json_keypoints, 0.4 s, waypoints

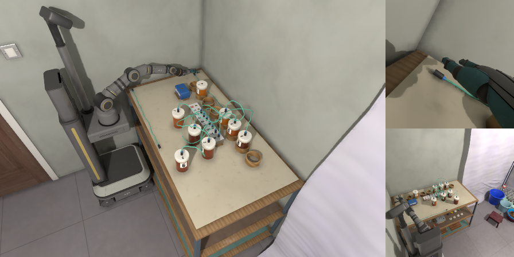R 753 160 22, 32 20 -93, 94 -17 29, 41, tips 57 74 72, 29 122 79, 5 132 83. Base. Camera 58 -1353 1187, 30 61 -73, 90 -43 0
{"arm": {"points": [715.1, 136.6, 133.4, 724.9, 165.6, 13.5, 782.0, 155.1, 31.0], "thumb": [57.5, 73.7, 72.5], "index": [28.9, 122.2, 78.9], "middle": [5.4, 131.6, 82.5]}, "base": [0.0, 0.0, 0.000]}

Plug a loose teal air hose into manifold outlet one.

{"arm": {"points": [715.0, 129.4, 131.5, 723.8, 163.5, 12.9, 780.8, 151.1, 29.0], "thumb": [57.5, 73.8, 72.4], "index": [28.9, 122.5, 78.6], "middle": [5.2, 132.1, 82.1]}, "base": [0.5, 0.1, 0.000]}
